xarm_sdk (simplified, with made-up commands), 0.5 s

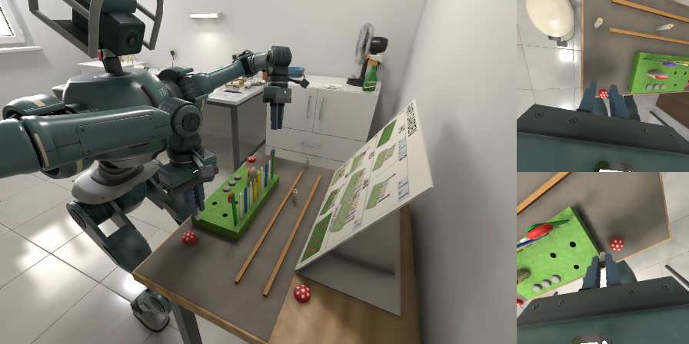R 368 -139 75, 0 0 -100, -25 -97 0, 11. L 396 261 132, 11 -26 -96, -13 -96 24, 24. Base. Camera 671 -448 432, -37 76 -54, 90 44 0
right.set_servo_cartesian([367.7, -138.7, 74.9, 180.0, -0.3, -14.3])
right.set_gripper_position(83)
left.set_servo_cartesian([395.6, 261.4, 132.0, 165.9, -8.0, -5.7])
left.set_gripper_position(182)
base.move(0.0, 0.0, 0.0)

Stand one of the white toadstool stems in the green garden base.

right.set_servo_cartesian([362.5, -67.5, 74.2, 180.1, 0.2, -14.3])
right.set_gripper_position(0)
left.set_servo_cartesian([395.7, 261.5, 131.9, 165.8, -8.0, -5.7])
